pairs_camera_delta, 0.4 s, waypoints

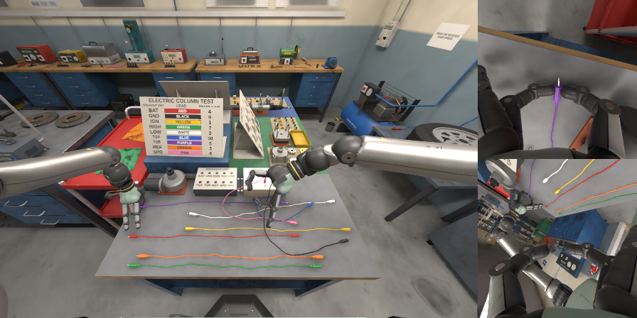R 39 118 522, -82 52 26, 49 86 -16, 22, tips 0 -21 129, 23 103 129, 0 19 130, -23 103 129. L -456 230 746, 2 78 63, -14 -62 77, 6, tips 0 13 128, 23 -101 130, 0 -10 130, -23 -101 130. Base. Head 0 44. Camera 687, 0 -72 -70

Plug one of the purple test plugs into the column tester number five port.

R: position x=+0 y=+0 z=+0 grip=-1 thumb thumb_x=+0 thumb_y=+0 thumb_z=+0 index index_x=+0 index_y=+0 index_z=+0 middle middle_x=+0 middle_y=+1 middle_z=+0 ring ring_x=+0 ring_y=+0 ring_z=+0 | L: position x=+0 y=-24 z=-24 rotation rx=-1.5 ry=+2.3 rz=-0.4 grip=-6 thumb thumb_x=+0 thumb_y=-17 thumb_z=-11 index index_x=+0 index_y=+10 index_z=+8 middle middle_x=+0 middle_y=+26 middle_z=-19 ring ring_x=+0 ring_y=+10 ring_z=+8 | base forward=+0 left=+0 turn_left=+0.0 | head pan=-0.1 tilt=+0.0
